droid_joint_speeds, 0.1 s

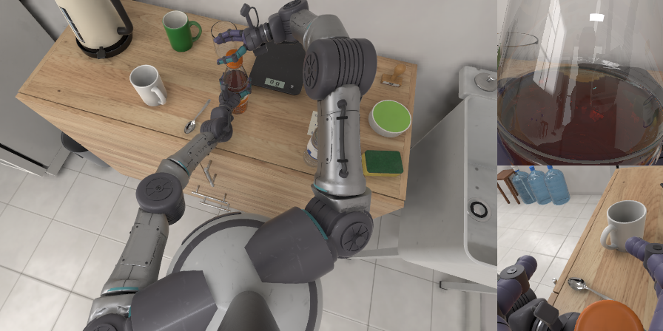R joints 130 20 -9 67 68 -80 -19, 454 -180 232, 30 90 -32, 92 -36 -14, 59, tips 0 -32 96, 8 32 97, -8 45 97. L joints 72 -23 76 35 127 -22 -129, 464 -226 108, 70 -72 0, -72 -70 1, 47, tips 0 29 95, 8 -27 96, -8 -32 98. Torso joints 285. Camera 29 -26 678, 32 -17 -93, -47 -88 0

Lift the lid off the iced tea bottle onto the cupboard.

[0.17, -0.44, -0.45, -0.24, -0.43, -0.10, 1.48, 0.29, 0.000, 0.000, 0.000, 0.000, 0.000, 0.000, 0.000, -0.011, 0.001, 0.00, 0.01, 0.00, 0.02, 0.01, -0.01, -0.01, 0.61, 0.000, 0.000, 0.000, 0.000, 0.000, 0.000, 0.000, 0.000, 0.000, 0.000]
